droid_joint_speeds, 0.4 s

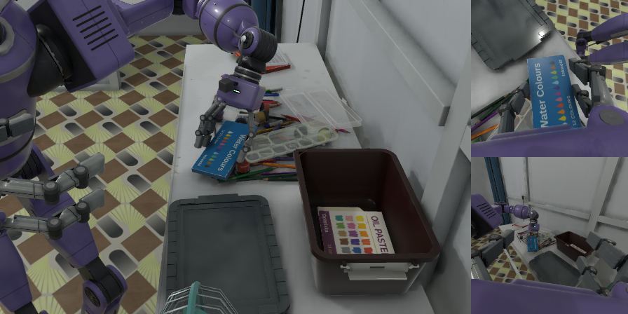R joints 65 47 13 114 -56 77 -19, 493 -69 364, -7 100 -7, 98 6 -17, 128. L joints -32 77 54 123 -62 74 -59, 333 362 64, 6 -54 -84, -93 -33 15, 86. Torso joints 371. Camera 960 -269 693, -55 59 -59, 73 68 0

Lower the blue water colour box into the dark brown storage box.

[0.03, 0.01, 0.00, 0.00, 0.00, 0.00, 0.02, 0.00, -0.03, 0.09, 0.41, -0.06, 0.23, 0.22, 0.19, 0.36, -0.009]
